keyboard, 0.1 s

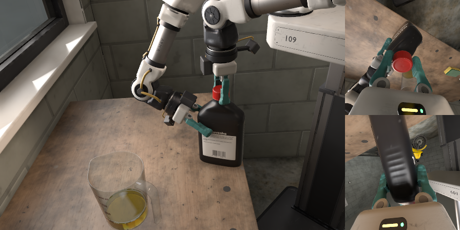R 54 459 621, 83 47 -30, 34 0 94, 57. L 83 365 611, 0 100 0, 16 0 -99, 39. Camera 579, -5 56 82, 100 9 0

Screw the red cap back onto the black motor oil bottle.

R> z15 L> z17
